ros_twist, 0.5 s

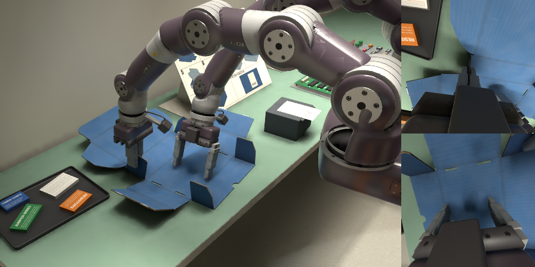R 476 78 19, 1 35 -94, 100 -2 0, 90. L 594 173 54, 5 1 -100, -2 -100 -1, 7. Base. Camera -30 865 701, 44 -73 -52, -85 -52 0

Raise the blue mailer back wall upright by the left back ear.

right_twist: {linear: {x: 0.000, y: 0.000, z: 0.000}, angular: {x: 0.00, y: 0.00, z: 0.00}}
right_gripper: {position: 0.090}
left_twist: {linear: {x: -0.061, y: 0.000, z: 0.014}, angular: {x: -0.04, y: -0.58, z: 0.00}}
left_gripper: {position: 0.005}
cmd_vel: {linear: {x: 0.000, y: 0.000}, angular: {z: 0.000}}
